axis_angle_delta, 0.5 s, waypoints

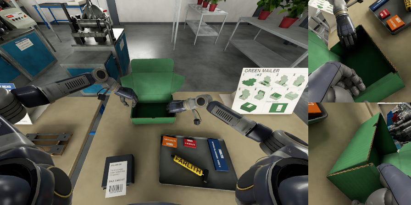R 509 -125 799, 37 4 -93, 1 100 5, 8, tips 15 37 123, 20 59 124, 4 61 125, -12 62 121, -27 62 109. L 505 148 879, 0 -1 -100, -6 100 -1, 17, tips 15 -31 124, 21 -64 125, 4 -62 124, -12 -66 121, -27 -67 109. Base. Head 0 50. Camera 110 0 1377, 64 0 -77, 0 -100 0

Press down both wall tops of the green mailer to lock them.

right position: 0.0 0.0 -0.2; rotation: -0.05 -0.98 0.20 0.3; gripper: 4.6; thumb: 0.0 -1.8 0.1; index: 0.1 2.5 0.0; middle: 0.0 1.5 0.1; ring: 0.0 1.4 0.1; little: 0.0 1.7 0.0
left position: 0.0 0.0 -1.3; rotation: 0.99 0.02 -0.17 0.3; gripper: 2.2; thumb: 0.0 0.2 0.0; index: 0.0 -0.1 0.0; middle: 0.0 -0.3 0.2; ring: 0.0 0.0 0.0; little: 0.0 -0.1 0.0
base: 0.0 0.0 0.0
